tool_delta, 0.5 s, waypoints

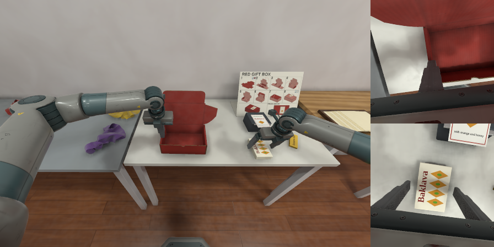R 411 600 454, 0 97 24, 100 0 2, 115. L -121 543 485, 0 99 16, 100 1 -2, 0. Base. Head 0 43. Camera 1436, 0 69 73, 100 0 0

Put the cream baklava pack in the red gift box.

R497499519500500500474 L499500508500500500500 B500500500
